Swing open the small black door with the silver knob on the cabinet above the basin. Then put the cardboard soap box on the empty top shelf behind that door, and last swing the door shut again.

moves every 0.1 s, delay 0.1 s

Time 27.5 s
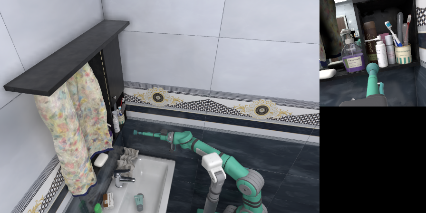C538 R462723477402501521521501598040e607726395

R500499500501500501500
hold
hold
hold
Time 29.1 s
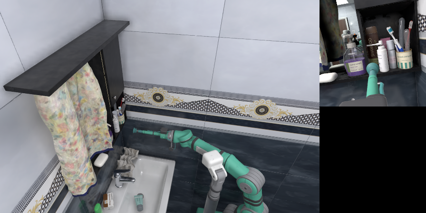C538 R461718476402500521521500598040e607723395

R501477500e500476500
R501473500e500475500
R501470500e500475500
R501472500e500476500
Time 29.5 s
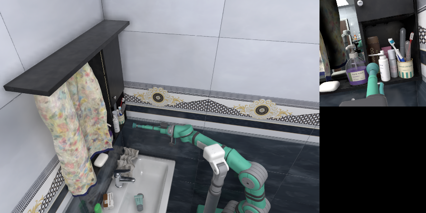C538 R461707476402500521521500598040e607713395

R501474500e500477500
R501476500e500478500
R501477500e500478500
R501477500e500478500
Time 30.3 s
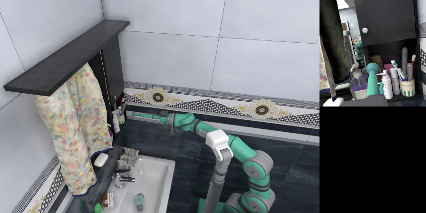C538 R461687476402500521521500598040e607693395

R501476500e500478500
R501477500e500478500
R501477500e500478500
R501477500e500478500
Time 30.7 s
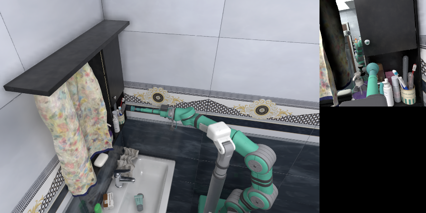C538 R461677476402500521521500598040e607683395

R501477500e500478500
R501478500e500478500
R501478500e500478500
R501477500e500478500
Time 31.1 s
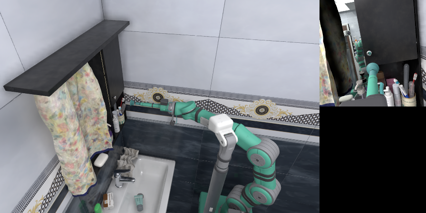C538 R461667476402500521521500598040e607673395

R501477500e500478500
R501477500e500478500
R501478500e500479500
R501480500e500480500
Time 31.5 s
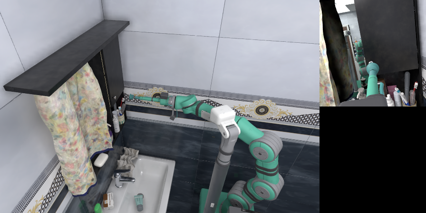C538 R461658476402500521521500598040e607664395

R502484500e500481500
R502488500e500485500
R501493500
hold
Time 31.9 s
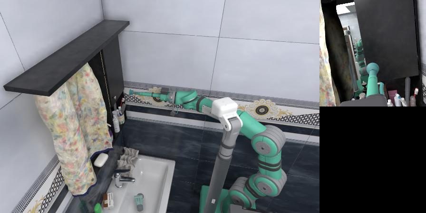C538 R461652476402500521521500598040e607656395

R501498500
hold
hold
hold
R494498501
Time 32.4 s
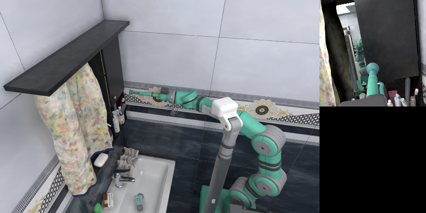C538 R461651476402500521521500598040e607655395

R486497502
R476497504
R470496505
R468495505500500500500
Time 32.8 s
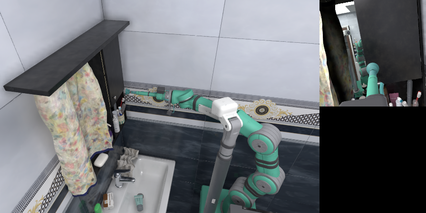C538 R455651477402500521521500598040e603655399

R471495504
R478497503
R485497503500500501460
R489497502
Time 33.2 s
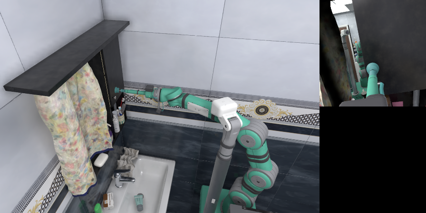C538 R442650479402501520520500598040e594656405

R490498502
R491498502
R493499502
R496498501
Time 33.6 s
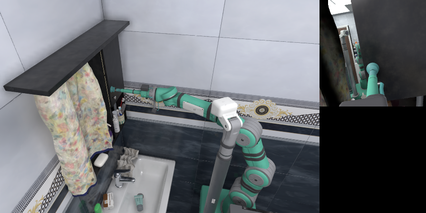C538 R437649480402500520520500598000e590656408

hold
hold
R503498500500499500500
R510498499500497500500
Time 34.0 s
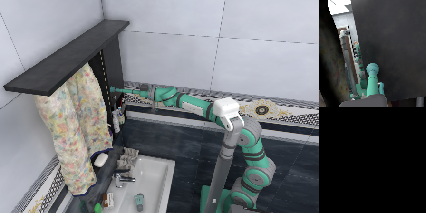C538 R437649480402500521521500598000e588657409

R518498498500495500500
R524498498500494500500
R528498500500493500500
R529498501500492500500
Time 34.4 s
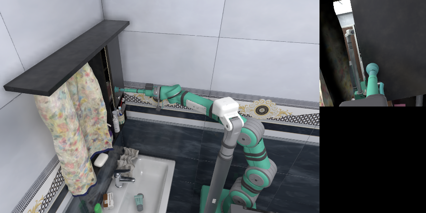C538 R443649480401500512512500599000e592656408

R527498502500493500500
R522498502500495500530
R514498500499498500500
R507498498
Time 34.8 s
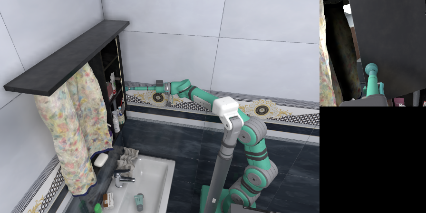C538 R455649482400500498498500600000e594656410

R504498497500501500500
R506500500
R513501501500503500500
R519499496500505500500
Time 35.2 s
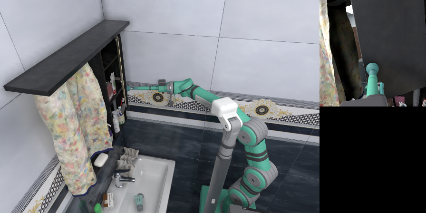C538 R458649481400500497497500600040e595656409

R519498484500509500500e525494468
R513499474500512500500e532495461
R500499472500513500500e528498469
R487500477500513499500
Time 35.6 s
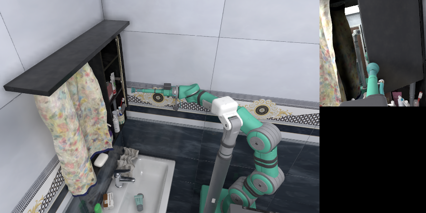C538 R465649475400499510510500600040e605654397

R477500485500513499500
R471498496500513500500
R473500509500513499500
R483501523500513499500
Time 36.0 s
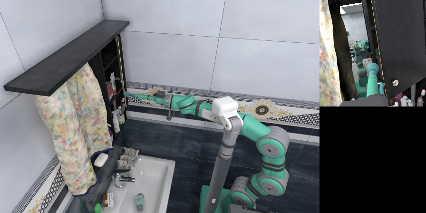C538 R456649468404499529529500596040e609655394

R500499528500512500500
R518499524500511500500
R532498520500509500500
R536498517500505501500
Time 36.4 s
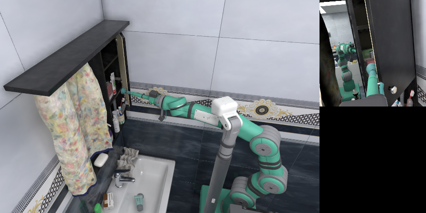C538 R454650478411501546546500589040e606658396

R536499517
R534499519500501500500
R532499521
R529500523
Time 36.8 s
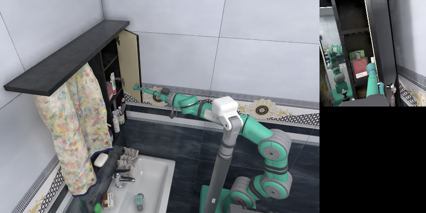C538 R469649486413499549549500587040e613657391

R524500523
R518499519
R511499512
R505499505
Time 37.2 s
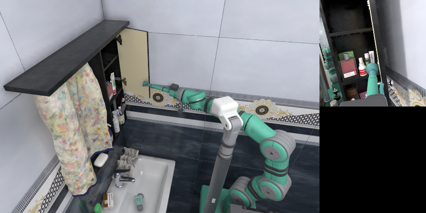C538 R479649495413500549549500587040e613656389

hold
hold
R499504495499499497500
R497511489499498494500
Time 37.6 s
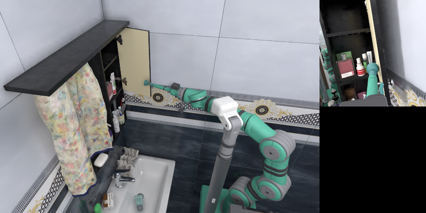C538 R480649496413500550550500587040e613656389

R494517483498496492500
R492522479498495490500
R491529476498494488500
R491536473497494486500
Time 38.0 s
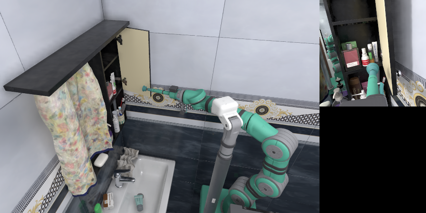C538 R477656489411511545545497589040e614653388

R491542473497494485500
R491545473498493486500
R491546475499493486500
R491547476499494487500
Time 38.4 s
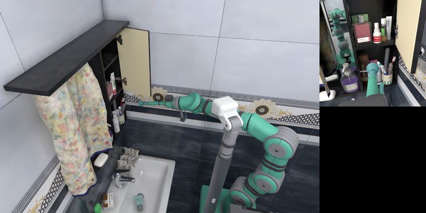C538 R473674477412530537536491593040e615651389

R492547477499494488500
R492548477499494488500
R492547477499494487500
R492546476499494487500
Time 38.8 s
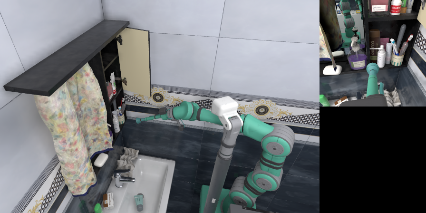C538 R469695467416547529525486596040e612651392

R493546476499494488500
R493546474499495488500
R493546473499495487500
R493545473499495487500
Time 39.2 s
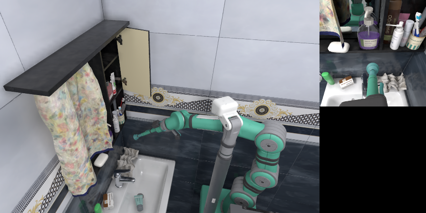C538 R465716456425562522515483598040e606650396

R493544473499495488500
R493544472499494488500
R493545472499494487500
R493545473499495488500
